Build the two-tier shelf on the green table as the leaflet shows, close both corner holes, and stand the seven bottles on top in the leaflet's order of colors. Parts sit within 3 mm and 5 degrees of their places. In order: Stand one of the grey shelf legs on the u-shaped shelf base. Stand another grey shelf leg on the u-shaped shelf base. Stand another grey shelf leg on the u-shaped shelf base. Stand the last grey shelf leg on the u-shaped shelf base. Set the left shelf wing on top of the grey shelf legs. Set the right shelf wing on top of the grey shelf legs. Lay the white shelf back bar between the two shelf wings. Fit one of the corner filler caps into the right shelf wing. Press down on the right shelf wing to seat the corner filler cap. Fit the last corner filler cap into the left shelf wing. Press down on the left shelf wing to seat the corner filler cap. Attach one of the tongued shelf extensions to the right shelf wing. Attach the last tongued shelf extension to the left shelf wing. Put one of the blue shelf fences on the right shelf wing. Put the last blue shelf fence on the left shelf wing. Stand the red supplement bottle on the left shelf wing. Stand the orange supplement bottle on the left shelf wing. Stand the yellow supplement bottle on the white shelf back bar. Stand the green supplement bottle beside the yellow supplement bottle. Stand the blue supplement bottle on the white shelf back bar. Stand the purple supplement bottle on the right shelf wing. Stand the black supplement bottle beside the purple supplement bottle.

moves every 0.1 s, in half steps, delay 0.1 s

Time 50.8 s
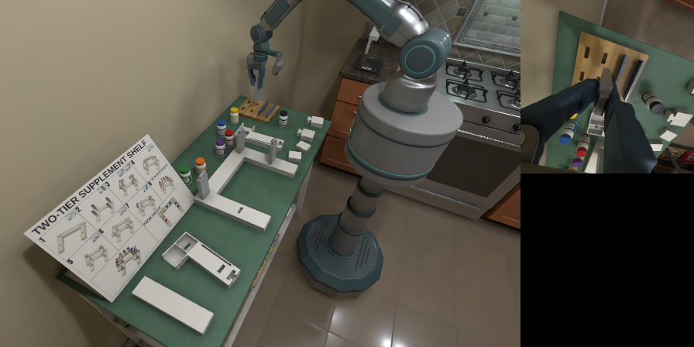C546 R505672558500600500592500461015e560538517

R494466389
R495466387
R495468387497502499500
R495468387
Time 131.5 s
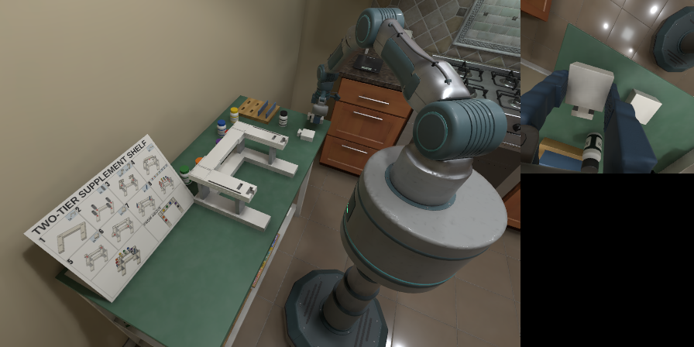C546 R575697527500600500477500403057e589562463

R457442405498506500500
R455446404498506500500
R454446403498506501500
R454446403498506501500
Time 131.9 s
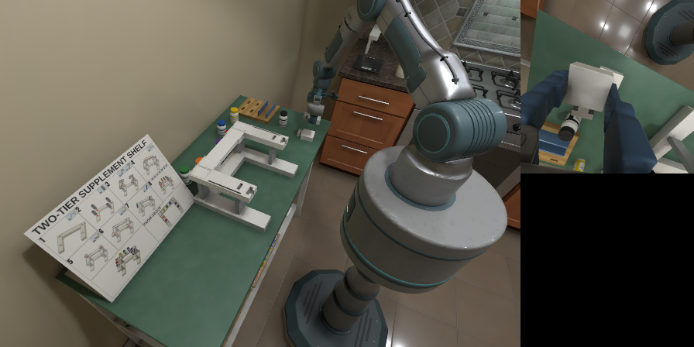C546 R566686508500600501473501404057e583543455

R455446403498506501500
R454446403498506501500
R453446404498508501500
R453448402498508501500
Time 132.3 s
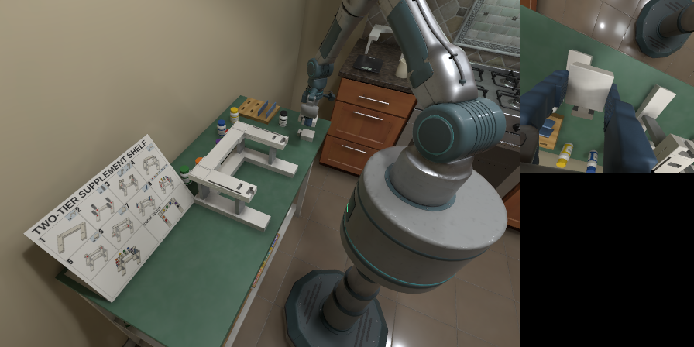C546 R557675488500600501468501405057e576528444

R454448402498506501500
R454448402496506501500
R454448404496506501500
R453458400498506501500
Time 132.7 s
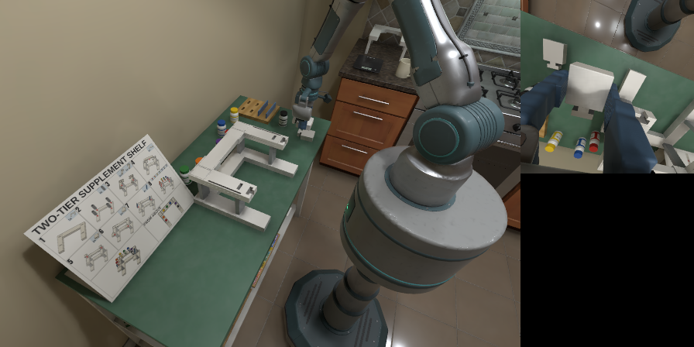C546 R548665469499600500464500407057e571516431

R453470398497506499500
R453488400497506499500
R457502414498506501500
R472524440
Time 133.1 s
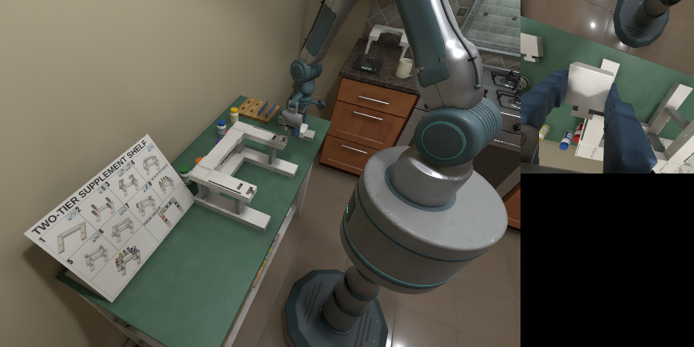C546 R538662450500600500460500408057e564511419

R486534469
R498526490
R499508498
hold
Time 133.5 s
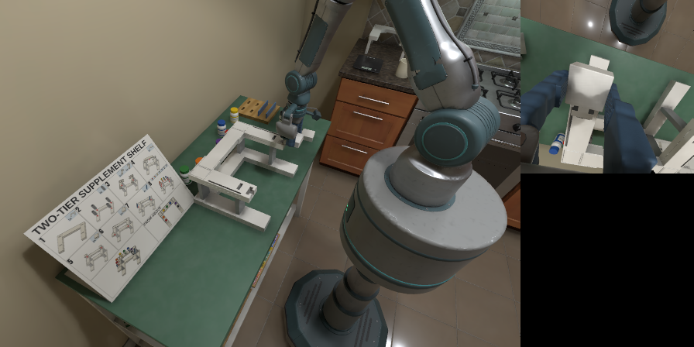C546 R536667446500600499459499409057e561514420

hold
R501498497
hold
R501500497
hold
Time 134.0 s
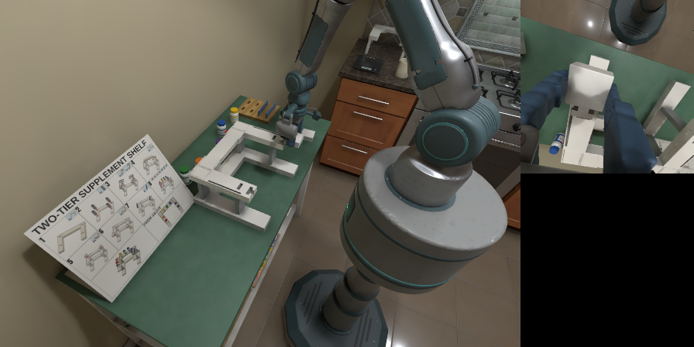C546 R536667446500600499459499409057e561514420

hold
hold
R504502498502500499500
R505506498
R504510498
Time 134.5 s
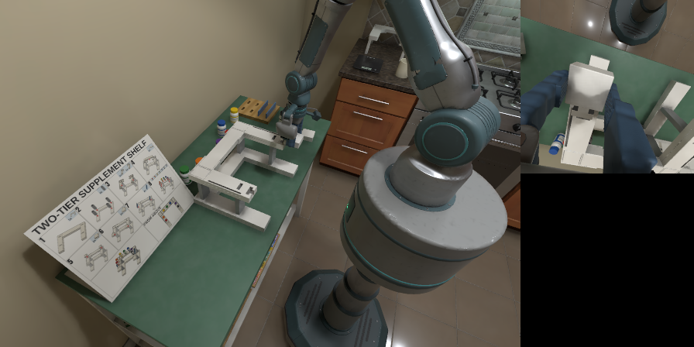C546 R537668446500600500459500409057e560515421

R502510499
R499508498
R497504499
R499504498
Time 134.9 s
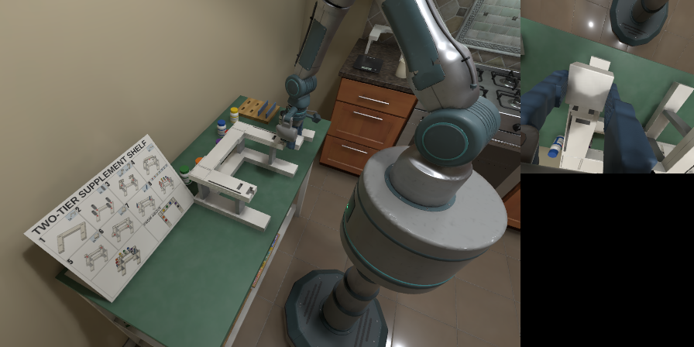C546 R537670446500600500459500409057e559516422

R501504497
R501504497
R501500497
hold
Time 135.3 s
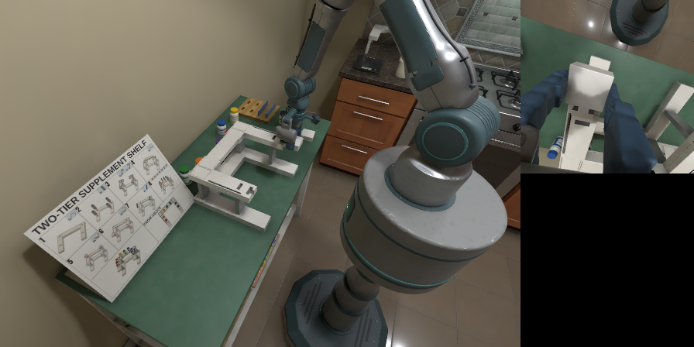C546 R537671446500600500459500409057e558517423

hold
hold
R501506497
R501516497
R501522497
